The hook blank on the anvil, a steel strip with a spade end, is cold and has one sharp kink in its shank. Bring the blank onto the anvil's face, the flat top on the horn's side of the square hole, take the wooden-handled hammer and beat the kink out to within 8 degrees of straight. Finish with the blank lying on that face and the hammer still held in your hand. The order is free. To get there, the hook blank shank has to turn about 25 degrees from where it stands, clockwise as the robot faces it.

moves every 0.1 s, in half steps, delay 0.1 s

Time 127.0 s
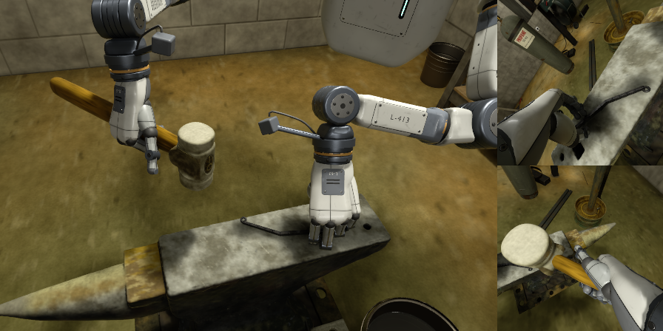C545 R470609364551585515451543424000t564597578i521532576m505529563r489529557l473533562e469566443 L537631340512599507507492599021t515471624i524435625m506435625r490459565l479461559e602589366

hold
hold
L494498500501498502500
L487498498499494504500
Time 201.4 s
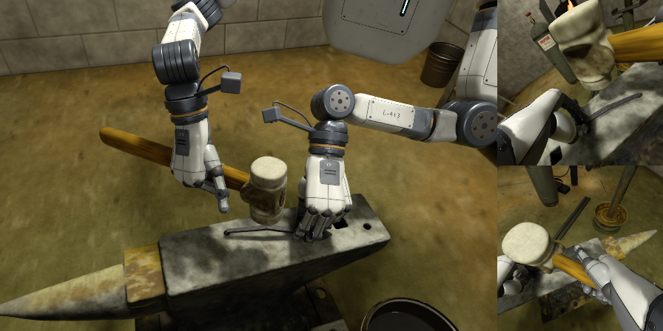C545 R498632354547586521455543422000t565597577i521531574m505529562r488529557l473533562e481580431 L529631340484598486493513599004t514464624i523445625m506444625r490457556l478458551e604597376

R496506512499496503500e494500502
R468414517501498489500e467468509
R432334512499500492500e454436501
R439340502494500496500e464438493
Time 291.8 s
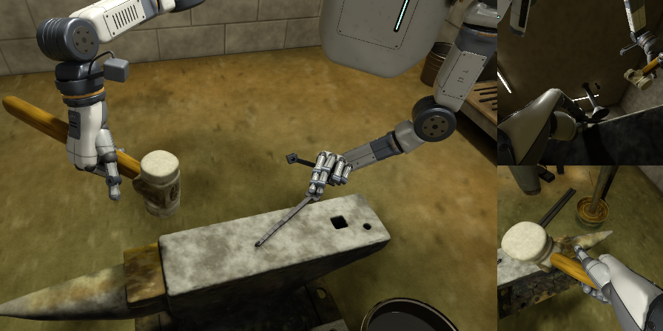C545 R455614355548585521457543421000t564597578i521533577m505530564r489529557l473533562e472563425 L540635366462497407498600497000t515460624i523449626m508447625r490457556l478458551e606615404

R500488500 L501498502
hold
hold
hold
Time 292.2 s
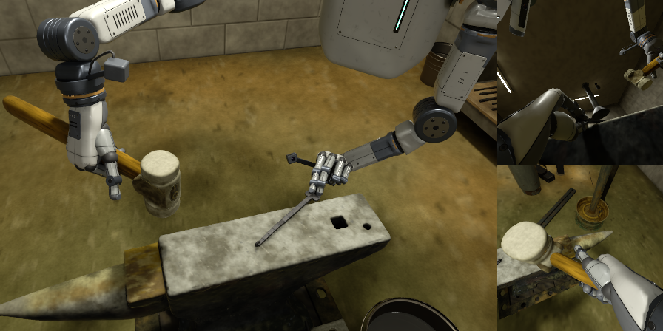C545 R456614355548585521457543421000t564597578i521533577m505530564r489529557l473533562e472563425 L540635367462497407498600497000t515460624i523449626m508447625r490457556l478458551e607616403

hold
R522490503
R551488508492500494500
R582486512491498492500
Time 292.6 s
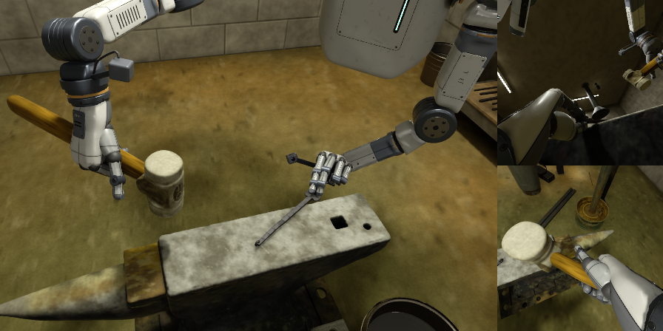C545 R461614356548585521457543421000t564597578i521533577m505530564r489529557l473533562e470564429 L540635367462497407498600497000t515460624i523449626m508447625r490457556l478458551e607616404

R601484517490500491500
R613484517490500489500
R611482517e491506530
R589484512490498491500e495500516
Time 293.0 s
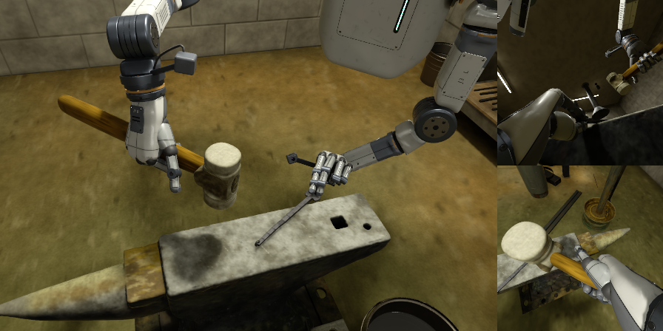C545 R484613360550585519458543420000t564597578i521533577m505530564r489529557l473533562e468567438 L540635367462497407498600497000t515460624i523449626m508447625r490457556l478458551e607616404

R564486508
R533488504
hold
hold
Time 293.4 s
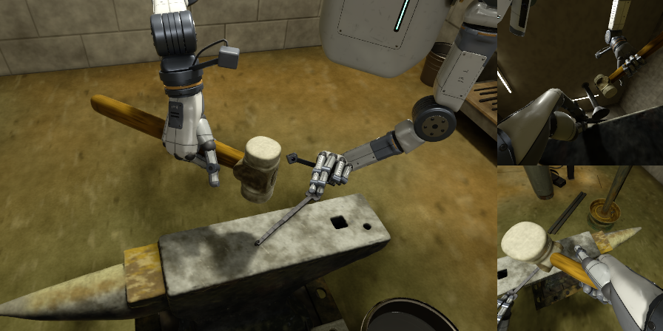C545 R493612361551584518459542419000t564597578i521533577m505530564r489529557l473533562e467567439 L540635367462497407498600497000t515460624i523449626m508447625r490457556l478458551e606615404

hold
Lt505468484i496517492m497514492
hold
hold
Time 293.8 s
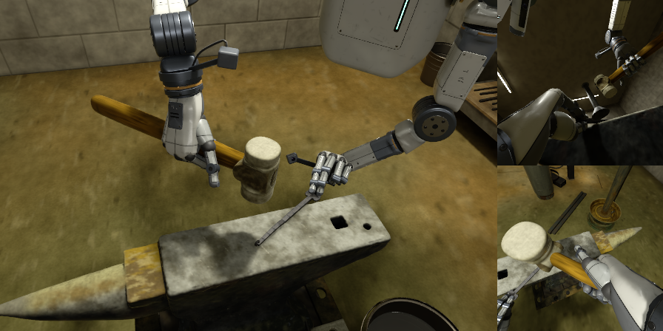C545 R492612361551584518459543419000t564597578i521533577m505530564r489529557l473533562e467567439 L540635367462497407498600497000t515460624i523449626m508447625r490457556l478458551e606615404

R499488498
hold
hold
R499490498
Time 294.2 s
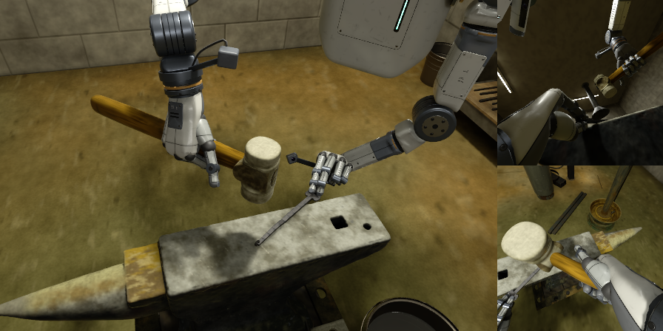C545 R492612361551584518459543419000t564597578i521533577m505530564r489529557l473533562e467567439 L540635367462497407498600497000t515460624i524449626m507447625r490457556l478458551e606615404

hold
R521490495489500487500
R559490488485500473500
R571548486494500489500
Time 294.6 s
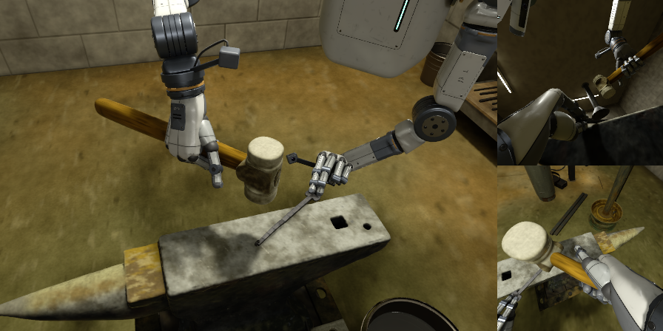C545 R499612359557580516462543418000t564597578i521533577m505530564r489529557l473533562e468569439 L540635367462497407498600497000t515460624i524449626m507447625r490457556l478458551e606615404

R543650490515500533500
R516710497529500560500
R502558499504500518500e518516471
R491390522483498461500e460466551
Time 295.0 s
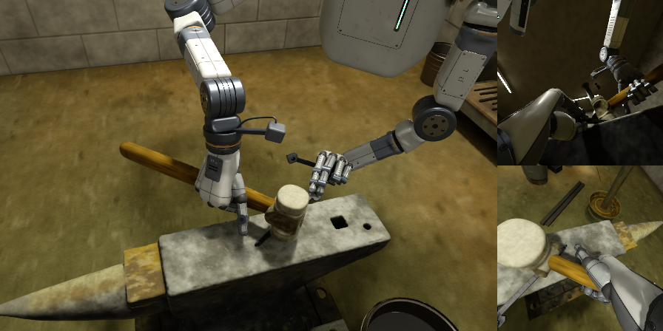C545 R504635357542588523455542421000t565597577i521529573m504528562r488529555l473533562e475577430 L540635367462497407498600498000t515460624i524448626m507447625r490457556l478458551e606615404

R486364515480500458500
R499496492496500506500
R510674499527498554500
R504606505517500530500
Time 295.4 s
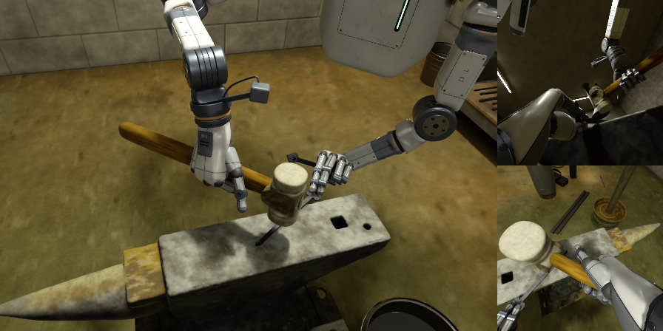C545 R504636356542588523454542422000t565597577i521530573m505529562r488529556l473533562e475577430 L540635367462497407498600497000t515459624i524447626m508447625r490457556l478458551e606615404

R491408516487498473500e470470536 L500500500
R483348518478500455500e455454555
R496460493492500494500e493486498 L500498500
R509648497522498547500e548542429
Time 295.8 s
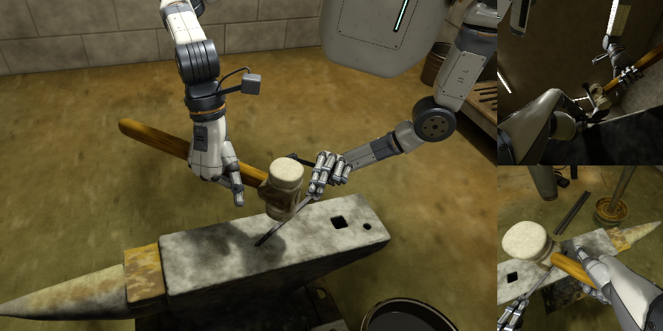C545 R504621357553583516460542418000t565596578i521532576m505530563r488529556l473533562e470573435 L540635367462497407498600497000t515459624i524448626m508447625r490457556l478458551e607615404

R504644507522500539500e540538444 L499502498
R491438510488498483500
R477334520474500450500
R491428497486500484500 L500498500
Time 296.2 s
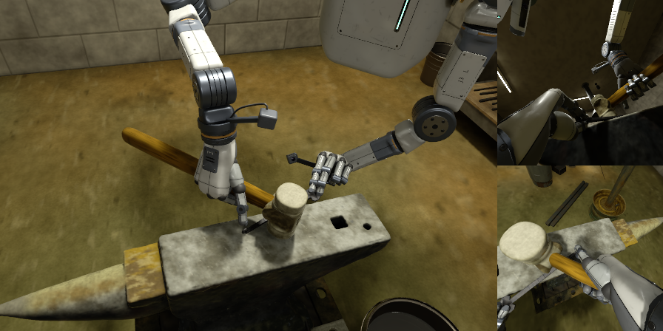C545 R503622359555582518460544420000t564597578i521533577m505530564r489530557l473533562e470573437 L540635367462497407498600497000t515459624i524447626m508447625r490457556l478458551e606615404

R508616493515498539500
R508672506529500547500
R496476501494500494500e492490503
R486356528480498454500e453458562
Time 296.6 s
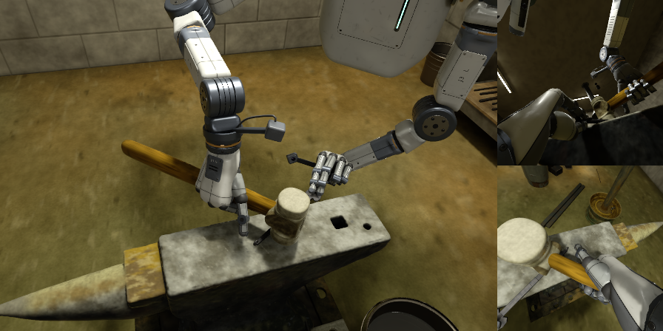C545 R504633358545586523456544422000t564597577i521532575m505529563r488529556l473533562e473576432 L540635367462497407498600497000t515459624i524447626m508447625r490457556l478458551e606615404

R491406505483500474500e474472530
R506574492508498529500e526518453
R508688506531498553500e555552425
R499524503502500506500e508508487
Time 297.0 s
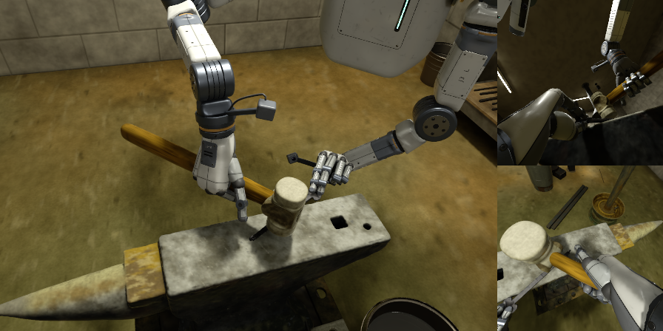C545 R504636355541588523453542422000t565597577i521530573m505529562r488529556l473533562e475577429 L540635367462497407498600497000t516459624i524447626m508447625r490457556l478458551e606615404

R487360523479498456500e457462559
R487376511478500467500
R504536492502498518500
R505690503532500557500
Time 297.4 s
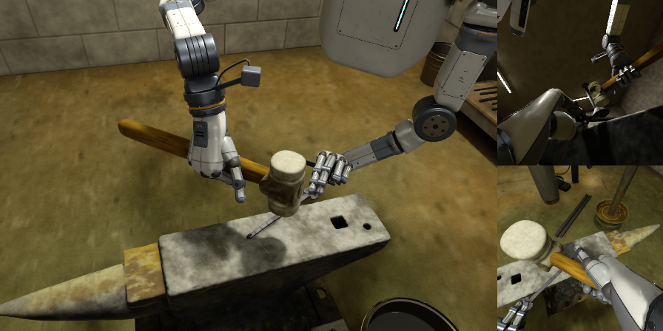C545 R504626358549585519458543420000t565596578i521533576m505530563r489529557l473533562e472574434 L540635367462497407498600497000t516459624i524447626m508447625r490457556l478458551e607615404

R471566508514500529500
R426378531491500486500e453444548
R420332527485500473500
R467382503
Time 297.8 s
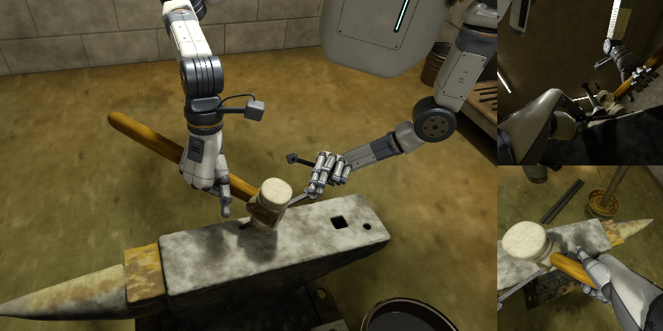C545 R494619360547586521456543421000t563598578i521533577m505530564r489529557l473533562e469569437 L540635366462497407498600497000t516459624i524447626m508447625r490457556l478458551e607615404

R495462504493498492500
hold
Lt503469484
hold
